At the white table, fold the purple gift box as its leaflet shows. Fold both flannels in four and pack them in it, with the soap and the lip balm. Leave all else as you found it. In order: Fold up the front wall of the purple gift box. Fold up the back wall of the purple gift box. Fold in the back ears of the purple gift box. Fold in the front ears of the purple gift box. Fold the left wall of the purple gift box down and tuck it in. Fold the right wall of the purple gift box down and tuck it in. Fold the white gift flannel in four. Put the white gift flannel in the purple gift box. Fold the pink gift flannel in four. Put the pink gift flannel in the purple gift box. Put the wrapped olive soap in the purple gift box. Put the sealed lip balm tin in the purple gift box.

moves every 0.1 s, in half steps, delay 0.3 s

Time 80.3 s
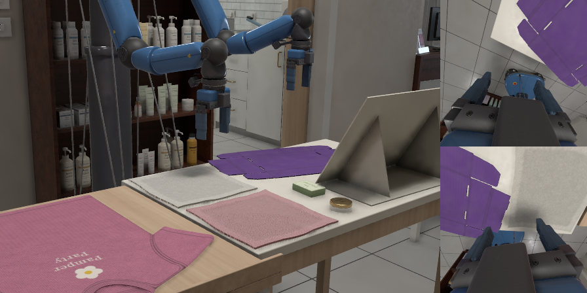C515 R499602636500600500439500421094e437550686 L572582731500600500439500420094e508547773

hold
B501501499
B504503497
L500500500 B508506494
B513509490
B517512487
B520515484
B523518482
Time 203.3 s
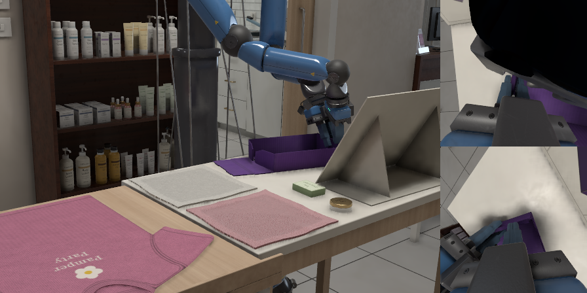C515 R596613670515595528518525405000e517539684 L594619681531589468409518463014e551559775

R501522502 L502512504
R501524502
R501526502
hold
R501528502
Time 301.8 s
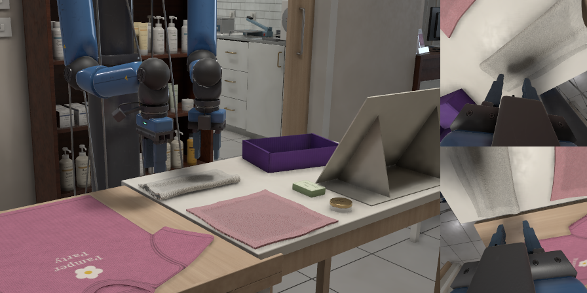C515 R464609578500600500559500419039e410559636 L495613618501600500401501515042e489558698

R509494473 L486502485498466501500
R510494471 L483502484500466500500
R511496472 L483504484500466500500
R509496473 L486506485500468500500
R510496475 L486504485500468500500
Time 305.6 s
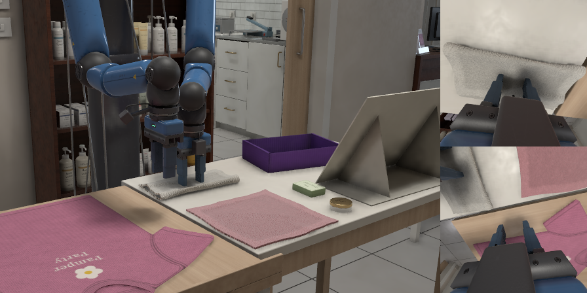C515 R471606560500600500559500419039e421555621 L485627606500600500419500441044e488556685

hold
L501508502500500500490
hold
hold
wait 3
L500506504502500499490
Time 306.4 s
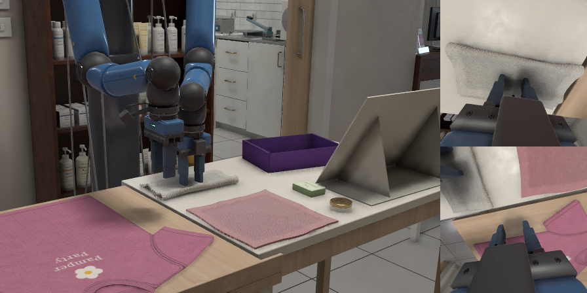C515 R471606560500600500559500419039e421555621 L485627606500600499419500441038e488556686

hold
hold
hold
L499506503500500500490
hold
hold
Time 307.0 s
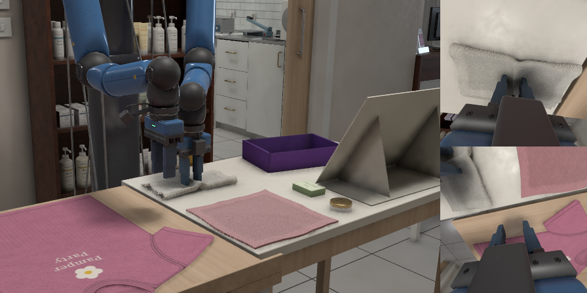C515 R472606560500600500559500419039e421555621 L485627606500600500419500441029e488556685

hold
L502506504503500501490
L502506504503500501490
L501506502500500500494
L501506502500500500494
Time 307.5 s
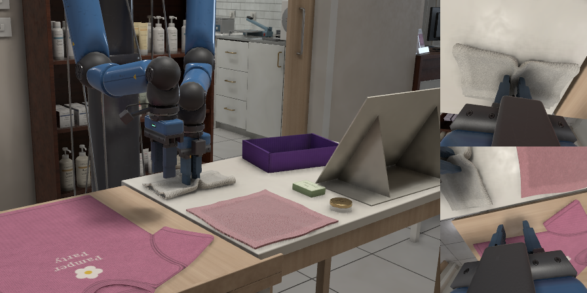C515 R472606560500600500559500419039e421555621 L485627606500600499419500441014e488556686

L502506504500500500494
hold
hold
hold
hold
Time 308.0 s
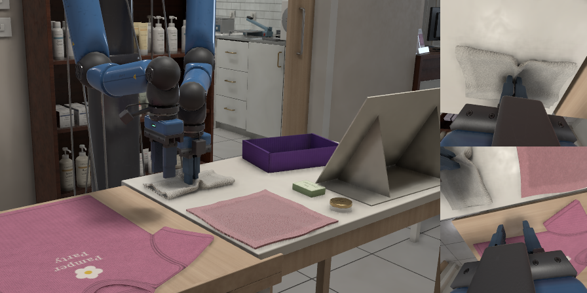C515 R472606560500600500559500419039e421555621 L485627606500600499419500441007e488556686

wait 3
L499502503
L499496503
L501488502
L501480502
L501476502
L499472503
L498470501
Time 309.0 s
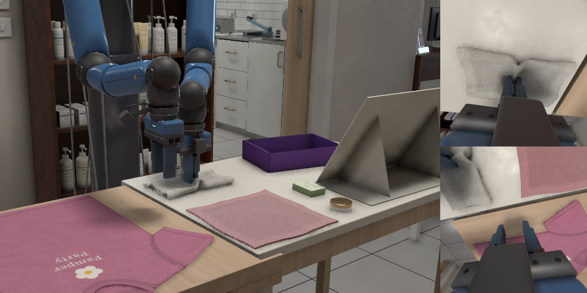C515 R472606560500600500559500419039e421555621 L485626607500600500419500441007e488556686

L500468500
L502464499
L501460502
L501456502
L501456502
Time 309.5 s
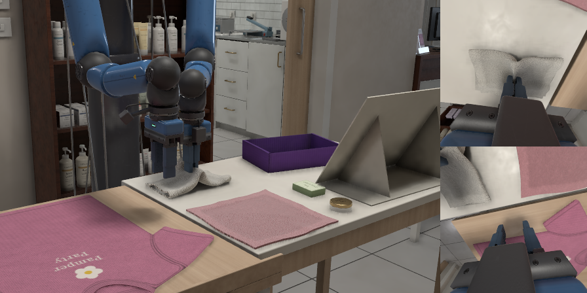C515 R472606560500600500559500419039e421555621 L485618607500600499419500441006e488557687

L503456501499500498500
L503456501
L501458502
L504460503499500498500
L510464506
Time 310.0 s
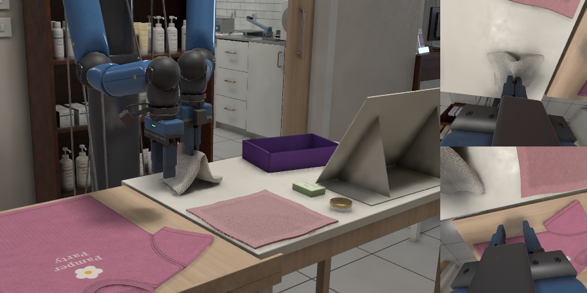C515 R472606560500600500559500419039e421555621 L486606607501600499419500441006e488557687

L516466515496502497500
L524464522494504496500
L532464529493504494500
L539466535492504493500
L540468538492504493500
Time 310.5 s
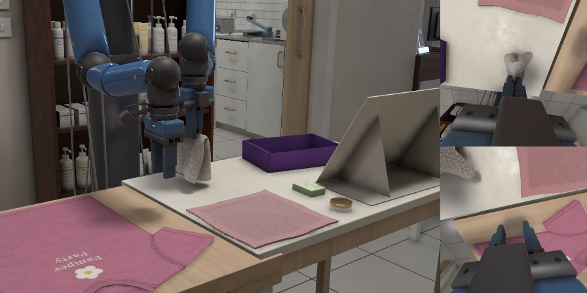C515 R472606560500600500559500419039e421555621 L488595609502600497419500441006e488557688

L540470537492504493500
L537474531493504494500
L530480526496504495500
L521488521496504495500
L512494512
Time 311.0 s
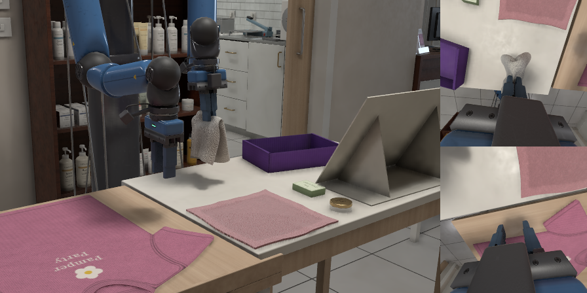C515 R472606560500600500559500419039e421555621 L498586618508599489417500445006e489559698

hold
hold
hold
hold
hold
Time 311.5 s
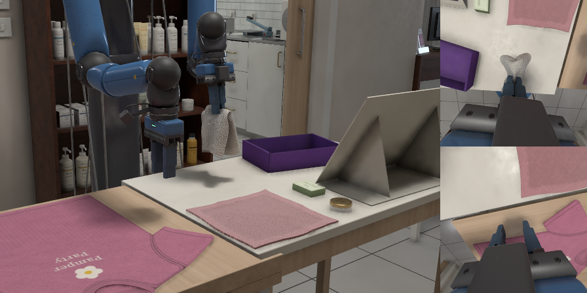C515 R472606560500600500559500419039e421555621 L503583623510598486415501447006e489559703

hold
hold
hold
hold
hold
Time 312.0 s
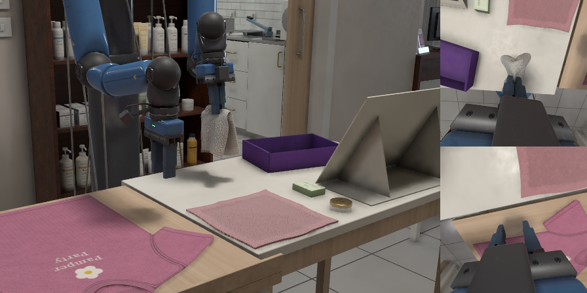C515 R472606560500600500559500419039e421555621 L503583623510598486415501447006e489559703

hold
L500498500
hold
hold
hold
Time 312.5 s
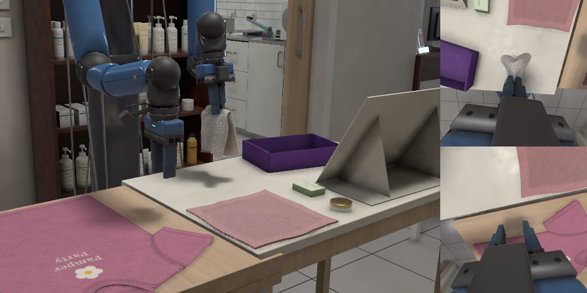C515 R472606560500600500559500419039e421555621 L503583623510598486415501447006e489559703

hold
L508500512
L516500524500502500500
L522502532501504502500
L525502539501506502500
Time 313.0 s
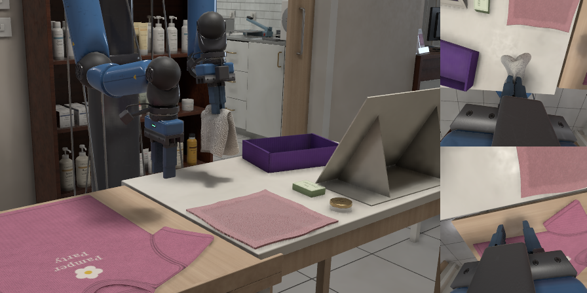C515 R472606560500600500559500419039e421555621 L503583623510598486415501447006e489559703

L531502541501506502500
L531504541501506502500
L531504538500506500500
L533504537500506500500
L534506535503506501500
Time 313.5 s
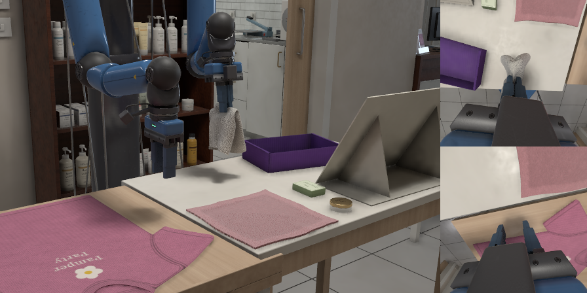C515 R472606560500600500559500419039e421555621 L509583632508599486413500450006e488559711

L535508532504504503500
L534510530504504503500
L533512528504504503500
L533514528504504503500
L534516530504504503500
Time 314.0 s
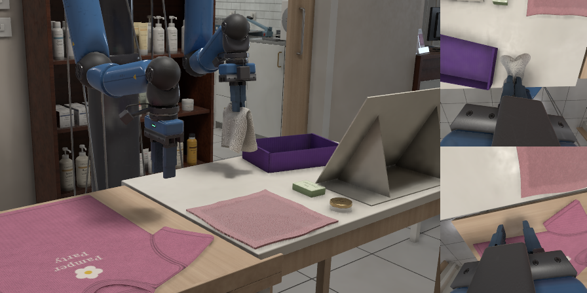C515 R472606560500600500559500419039e421555621 L518585642505599486411499455006e485559717

L532516529504504503500
L531516527504502503500
L531516523503502505500
L531514518501502506500
L530514517501500506500
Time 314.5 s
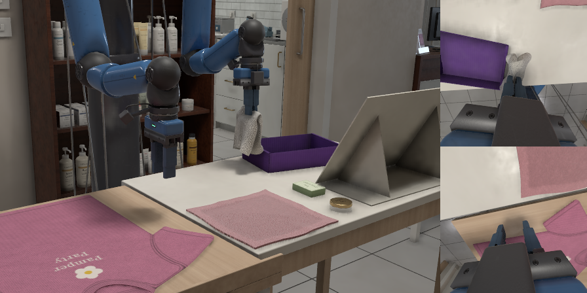C515 R472606560500600500559500419039e421555621 L527589650501599489409497458006e482559717

L531516514500500509500
L530518512499502512500
L528518513499502512500
L528520513499500512490
L528526511497500512500
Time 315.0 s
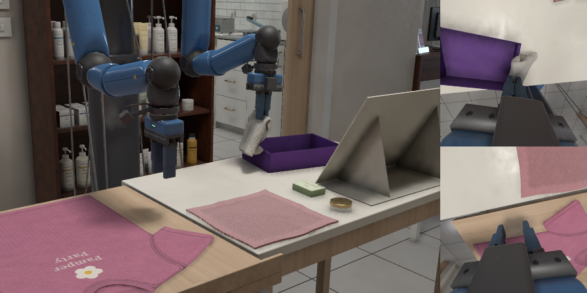C515 R472606560500600500559500419039e421555621 L536594655494599490409491459006e483559713

L525530510496500515500
L522532509495500518500
L522532509496502520500
L522532509496502520500
L521532508495500518500
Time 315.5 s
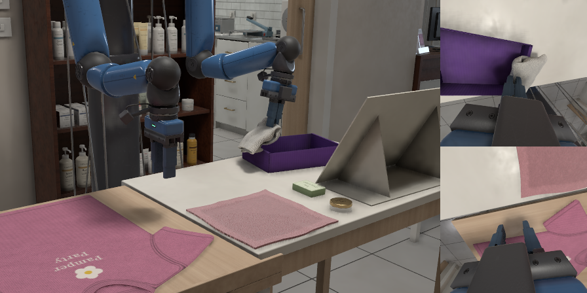C515 R472606560500600500559500419039e421555621 L543601659481597487411478460005e488559709

L520532508493500519500
L517532507493500519500
L517532507493500519500
L517530507493500519500
L517526507494500516500
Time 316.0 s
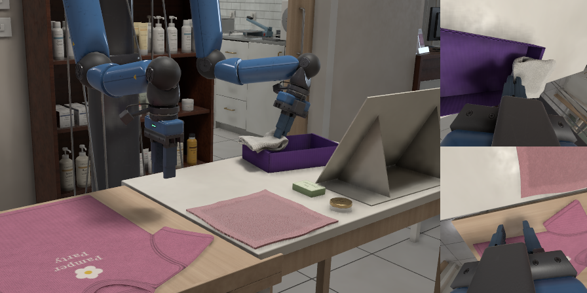C515 R472606560500600500559500419039e421555621 L549610661464591482416460463005e498559704

L518522509495500513500
L518518509495500513500
L518516509494500512500
L519516507494500512500
L519514507496500511500
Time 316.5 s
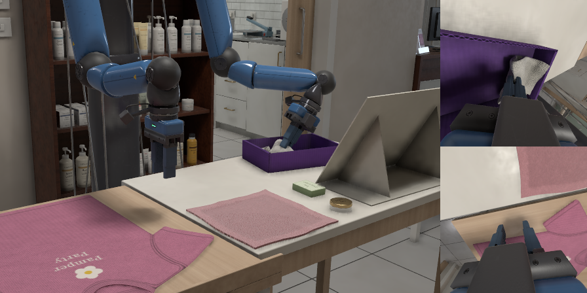C515 R472606560500600500559500419039e421555621 L554618663449583477424444466005e509557702

L517512507497500508500
L512508506496500506500
L509504505498500505500
hold
hold
